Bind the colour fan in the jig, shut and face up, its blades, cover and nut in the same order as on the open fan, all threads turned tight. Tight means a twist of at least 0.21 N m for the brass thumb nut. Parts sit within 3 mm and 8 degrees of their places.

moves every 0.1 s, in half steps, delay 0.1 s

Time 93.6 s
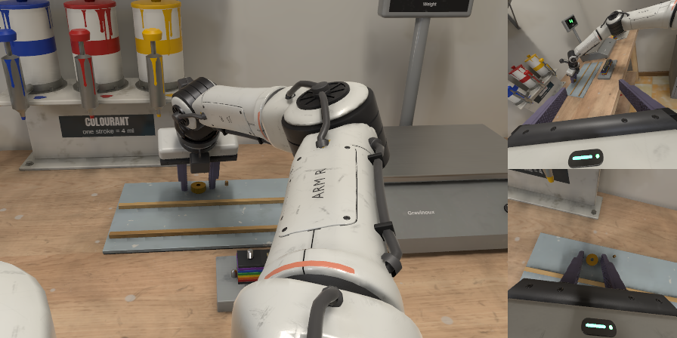C528 R472613452490581558598500518042e519545351 L421549330567538564556530423128e329581275

hold
R500500500500500502478
hold
hold
hold
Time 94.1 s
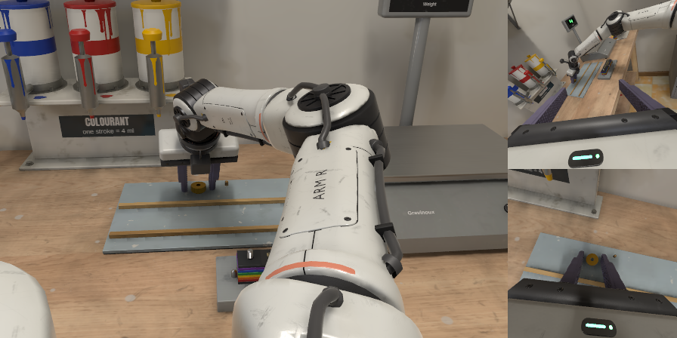C528 R472613452489581558598501518038e519545351 L421549330567538564556530423128e329581275

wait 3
R500500500500500500490
hold
hold
R500482500
R500460500
R501436496e506464493
R504422489
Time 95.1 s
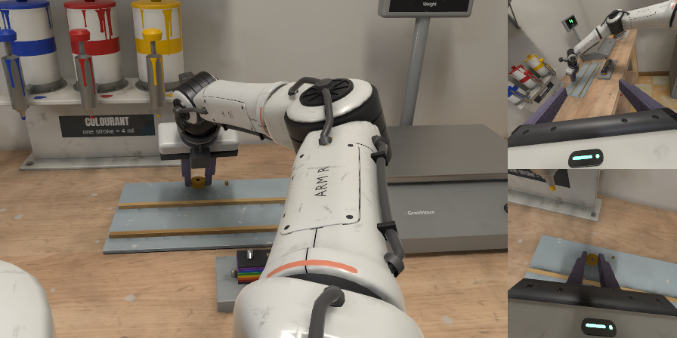C528 R472609452489581558598501518028e519543350 L421549330567538564556530423128e329581275

R515424464500502498500
R529442439500504500500
R539468420500504500500
R541490410498506500500
R542502404498506500500
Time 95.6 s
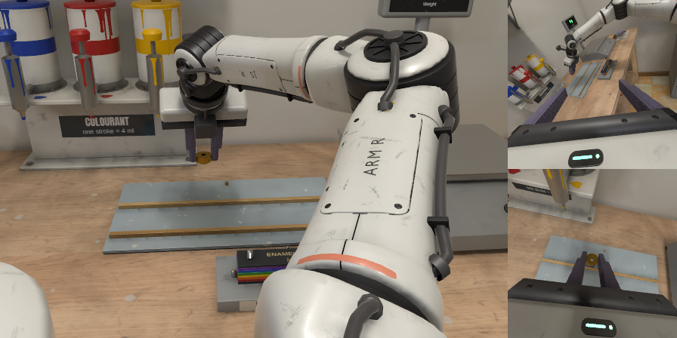C528 R477592440491580559599500516028e533532344 L421549330567538563556530423128e329581275

R542502404498506500500e577494452
R542502404498506500500e569496451
R542500404498506500500
R542502404498506500500
R541502406498506500500
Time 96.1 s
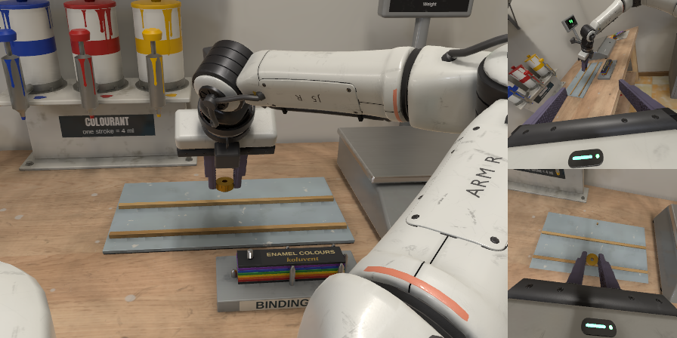C528 R489592413494580559599500510028e554531330 L421549330567538563556530423128e329581275

R538502416498506500500
R531504429
R519512455498502500500
R510518480
R504518493498502500500
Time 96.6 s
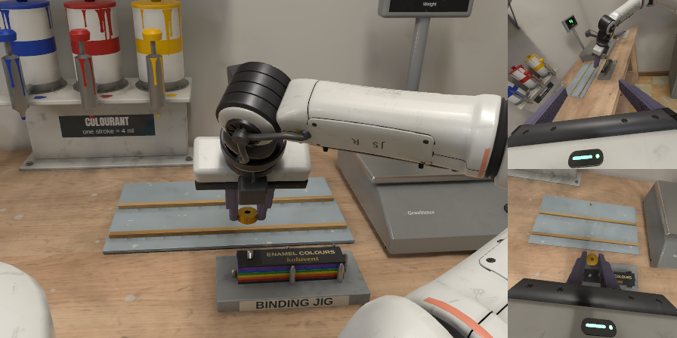C528 R498593393496580559600500506028e567539318 L421549330567538563556530423128e329581275

R500510500
R500504500
R500502500
hold
hold
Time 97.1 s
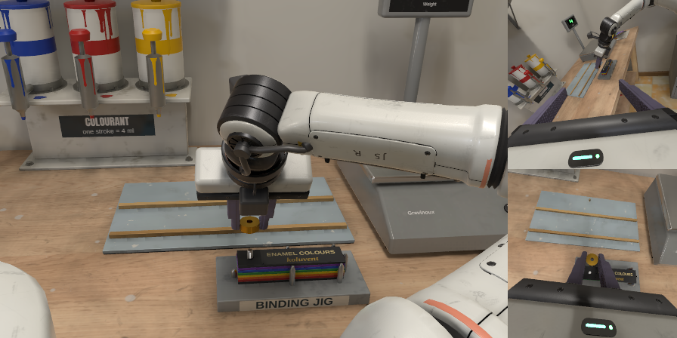C528 R498596392497581559600500505028e567540318 L421549330567538564556530423128e329581275

R500500488
R501502474
R502504468
R502506470
R502508480
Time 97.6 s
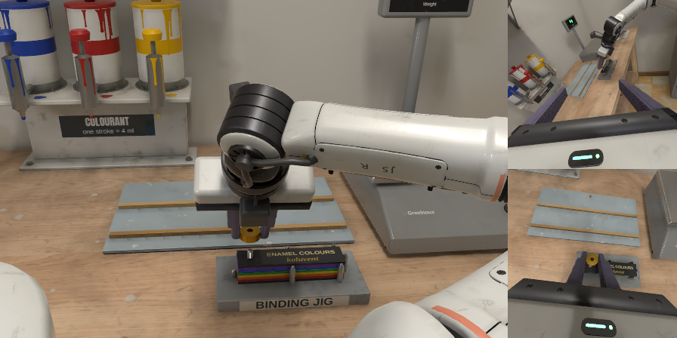C528 R498596386497581559600500505028e569541316 L421549330567538564556530423128e329581275

R500510492
R498512498
R500512500
R500512500
R500512500500500500514
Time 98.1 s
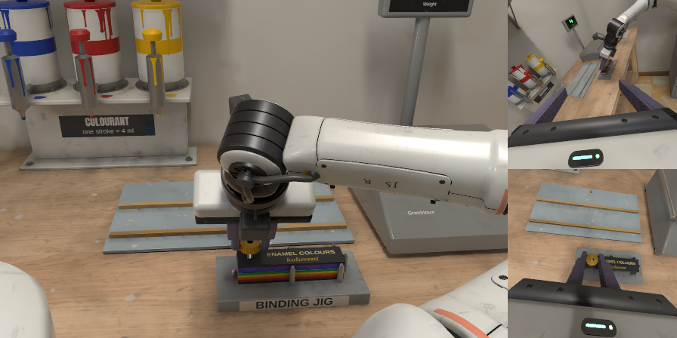C528 R498599384497581559600500505028e570543315 L421549330567538564556530423128e329581275

hold
R500502500
hold
hold
hold
R500482500
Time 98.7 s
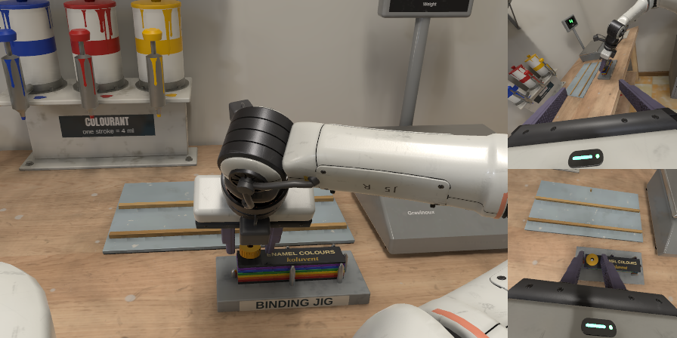C528 R498600385497581559600500505042e570543315 L421549330567538564556530423128e329581275

R500464500498498500500
R500460500493492496500
R500466500485484493500
R498480500479478492500
R496494497475476491500
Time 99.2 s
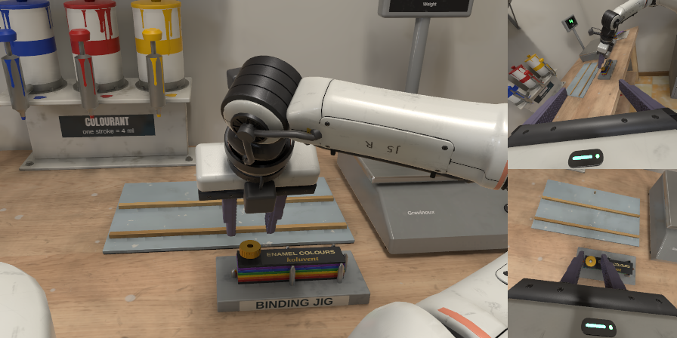C528 R498592384495585552599498514042e569541316 L421549330567538564556530423128e329581275

R498500498473476491500
R498502498475476491500
R501502496475476491500
R501500496475476491500
R500498498475476491500
